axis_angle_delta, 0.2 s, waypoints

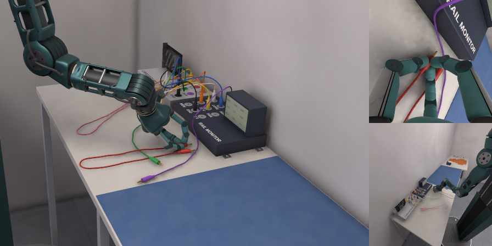R 351 -342 16, 54 -42 -73, -23 -91 35, 7, tips 0 -12 151, 8 5 150, -12 7 152. Base. Camera -589 -1072 677, 71 54 -45, 63 -77 6

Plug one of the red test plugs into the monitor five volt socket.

position: -0.1 0.1 0.4; rotation: 0.58 0.79 -0.19 0.4; gripper: 0.0; thumb: 0.0 0.2 -0.1; index: 0.0 0.0 0.0; middle: 0.4 -0.3 -0.2
base: 0.0 0.0 0.0
